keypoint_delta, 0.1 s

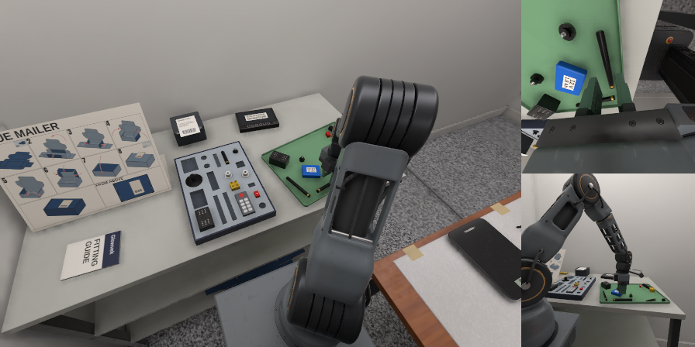R 235 607 494, 0 100 0, 54 0 -84, 25. Base. Head -21 50. Camera 672, 0 77 64, 100 0 0

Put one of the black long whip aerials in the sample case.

R501502501 B500500500
